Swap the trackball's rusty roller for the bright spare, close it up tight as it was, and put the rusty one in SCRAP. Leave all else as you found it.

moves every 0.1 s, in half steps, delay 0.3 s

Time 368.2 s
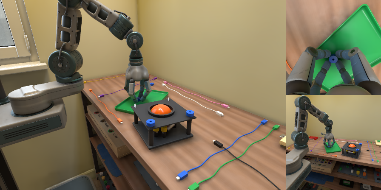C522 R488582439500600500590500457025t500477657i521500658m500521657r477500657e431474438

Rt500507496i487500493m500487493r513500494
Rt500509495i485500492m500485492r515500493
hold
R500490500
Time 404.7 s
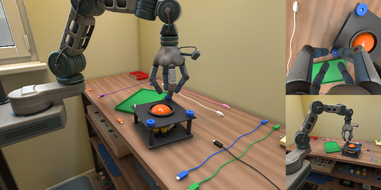C522 R518559401500600500400500493041t500470657i530500657m500530657r470500657e450482422

R488508588500426500500
R488510588500428500500
R490512587500428500500
R490516589500426500500
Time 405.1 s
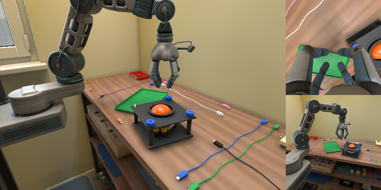C522 R516558420500600500419500442041t500470657i530500657m500530657r470500657e446480430

R490516587500426500500
R490516587500426500500
R490516587500426500500
R490518589500426502500
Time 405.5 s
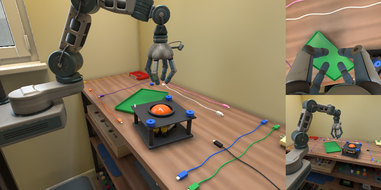C522 R514560439500600500460500408041t500470657i530500657m500530657r470500657e444479438

R490518587502428502500
R490520587502428500500
R490522587502426500500
R490522589500426500500
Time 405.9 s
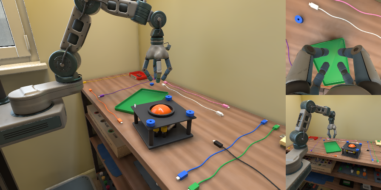C522 R512564458500600499514499401041t500470657i530500657m500530657r470500657e443480445

R490522587500428500500
R490524587502428500500
R489524581502432500500
R491524571500440500500
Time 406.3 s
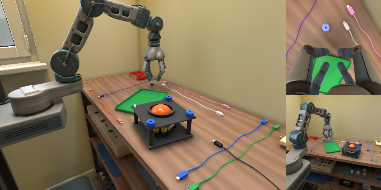C522 R510568476500600500563500422041t500470657i530500657m500530657r470500657e445482452

R494522554500454500500
R496518533502472500500
R499512516502486500500
hold
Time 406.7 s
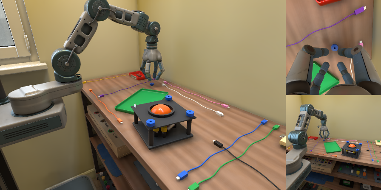C522 R508574493499600499591500459041t500470657i530500657m500530657r470500657e447486460

hold
hold
hold
R500506498
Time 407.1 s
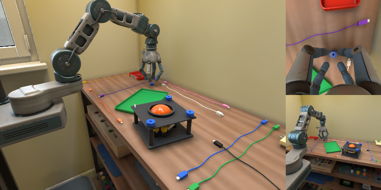C522 R507576496500600500595500468041t500470657i530500657m500530657r470500657e448488462

R500514498
R500526500
R502532500
R500528500
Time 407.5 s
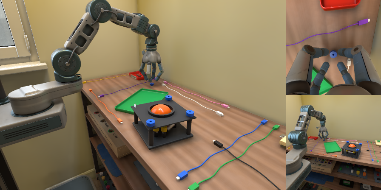C522 R507577496500600500595500468041t500470657i530500657m500530657r470500657e448487462

R500520498
R500510500
hold
hold
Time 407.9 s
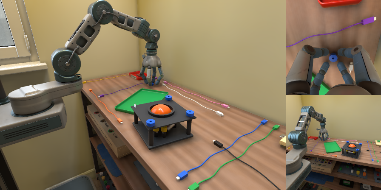C522 R507582496499600500595500468041t500470657i530500657m500530657r470500657e450489463

hold
Rt500504500i495500500m500495500r505500500
hold
Rt500504500i495500500m500495500r505500500
Rt500504500i495500500m500495500r505500500
Rt500504500i495500500m500495500r505500500
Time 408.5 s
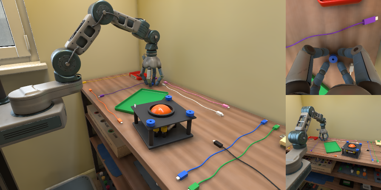C522 R508583496500600500595500468041t500470657i530500658m500530657r470500657e450489463

Rt500504500i495500500m500495500r505500500
Rt500504500i495500500m500495500r505500500
Rt500504500i495500500m500495500r505500500
Rt500501500i498500499m500499499r502500499
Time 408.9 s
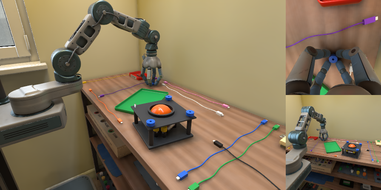C522 R508583496500600500595500468027t500476657i523500658m500523657r477500657e450489463

Rt500503498i492500496m500493496r507500496
Rt500507496i487500493m500487493r513500493
Rt500509495i484500492m500484492r516500492
R500494500m500486493
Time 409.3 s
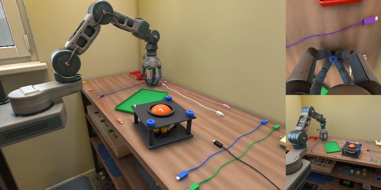C522 R508583496500600500595500468022t500479658i520500659m500520658r480500658e450489463

R500484500
R498470488500492500500m500486493
R494456471500478500500e478478482
R490452445500460500500
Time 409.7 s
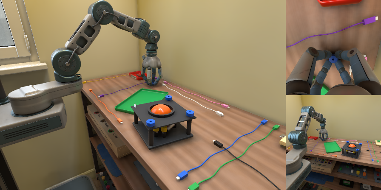C522 R508583496500600500595500468019t500480656i519500657m500518657r481500657e450489463

R486456423500444500500
R484464405500432500500
R483472399500428500500
R481476400498426500500
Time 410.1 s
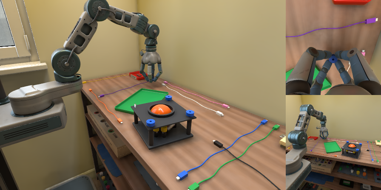C522 R506575490500600500599500483019t500480656i519500657m500518657r481500657e446485459

R483478399498426502500
R483480399498426502500
R483484399498424500500
R482486402498424500500
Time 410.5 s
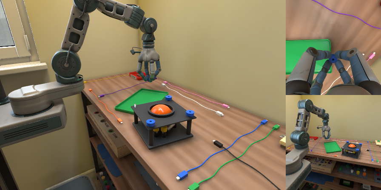C522 R503568470501600501594499534019t500480656i519500657m500518657r481500657e439477446

R482486402498426502500
R483486399500426502500
R483488399500426500500
R482488402500426500500
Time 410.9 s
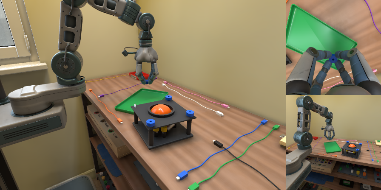C522 R499565451501600500568499574019t500480656i519500657m500518657r481500657e433473434

R482488402498426500500
R484490401498424500500
R481492400498424500500
R481492400500426500500
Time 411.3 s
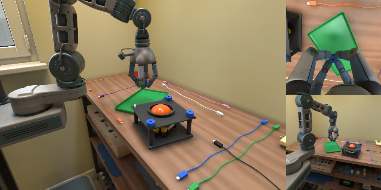C522 R495562427500600501514499599019t500480656i519500657m500518657r481500657e427472422

R482492402500426500500
R485492409498432500500
R488494423498440500500
R489496441500454500500
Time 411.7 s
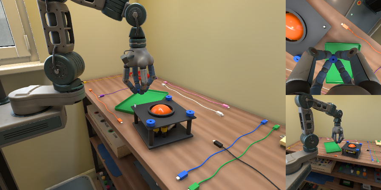C522 R491560406500600500460500592019t500480656i519500657m500518657r481500657e423471411

R493500461500470500500
R496500480498484500500
R499500494
hold
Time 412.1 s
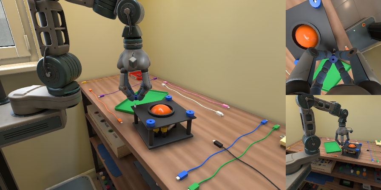C522 R488559389500600500425500566019t500480656i519500657m500518657r481500657e421471403

R500500500t500507497i484500492
hold
hold
hold
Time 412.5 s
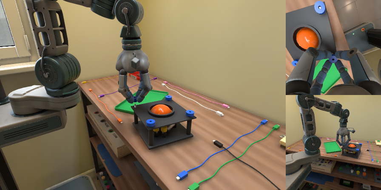C522 R488559387500600500420500561019t500480656i519500657m500518657r481500657e421471402

R500502500
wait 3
R500504500
R500510500
R500516500
R500518500
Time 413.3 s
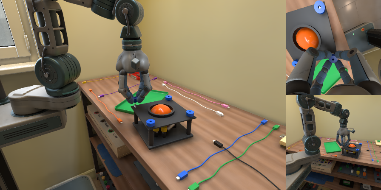C522 R488559387500600499421500561019t500480656i519500657m500518657r481500657e421471402

R500516500
R500512500
R500508500
hold
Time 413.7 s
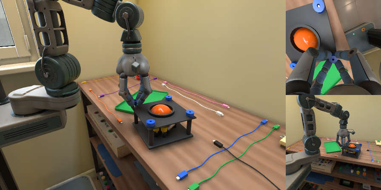C522 R488562387500600500421500561019t500480656i519500657m500518657r481500657e422471402

hold
R500504500502546500500i483500491m500485493r516500492
R500504500502592500500t500508497i481500490m500484492r517500491
R502504500500612500500r518500491
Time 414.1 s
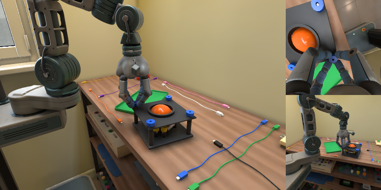C522 R488563387500600499421500561019t500480656i519500657m500518657r481500657e422471401

R502504500500614502500
R502504500500616502500
R500504500500616500500
R500504500498616500500e510500531
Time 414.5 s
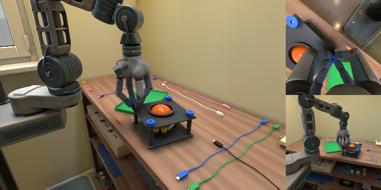C522 R488563387500600500471500596019t500480656i519500657m500518657r481500657e423471404

R500504500500616500500
R500504500500616502500
R500504500500616502500
R500504500500616500500
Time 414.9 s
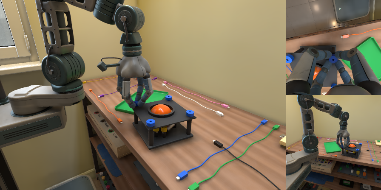C522 R488563387500600500551500586019t500480656i519500657m500518657r481500657e425471409

R500504500500614500500
R500504500500614500500
R500504500500616502500
R500504500500616500500
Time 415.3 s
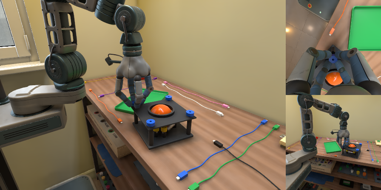C522 R488563387501600500598500520019t500480656i519500657m500518657r481500657e426471414

R498504500500616500500
R498504502500616500500
R500504502500614500500
R500504502500614500500
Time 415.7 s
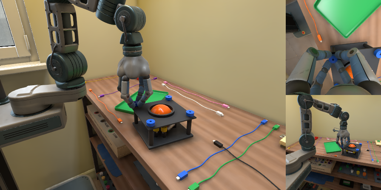C522 R488564387500600500581500441019t500480656i519500657m500518657r481500657e428472417

R500504502500616500500
R500504502500616500500
R500504502500614500500
R500504502500614500500
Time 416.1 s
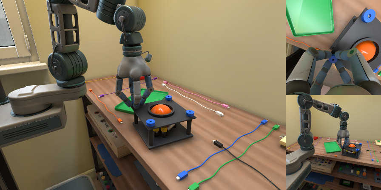C522 R488564387500600500511500401019t500480656i519500657m500518657r481500657e429472419

R500504502500614500500
R500504502500616500500
R500504502500608500500
R500504502500568500500
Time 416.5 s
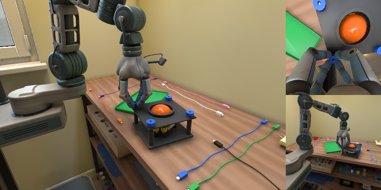C522 R488564387500600500442500419019t500480656i519500657m500518657r481500657e430472421

R502504502500526500500
R502504502500506500500
hold
hold
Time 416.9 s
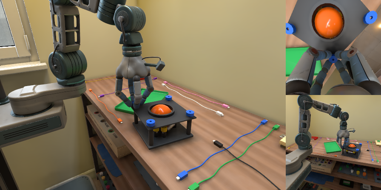C522 R488564387500600500403500476019t500480656i519500657m500518657r481500657e430473422

Rt500506497i486500493m500488494r513500493
R502504502500492500500t500502499i495500498m500496498r505500498
R502504502500456500500t500499500i501500500m500501500r499500500
R500504502500416500500t500497500i503500500m500503500r497500500
R500502500500396500500t500496500i503500500m500503500r496500500
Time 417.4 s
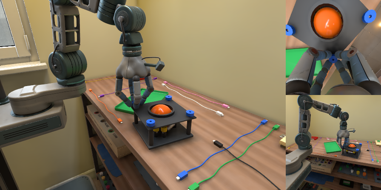C522 R488564387500600500403500478019t500480656i519500657m500518657r481500657e430473422

R500500500500392500500t500497500
R500498500500392500500t500499500
R500500500500394500500
R500500500500394500500t500499501i502500500m500502500r498500500
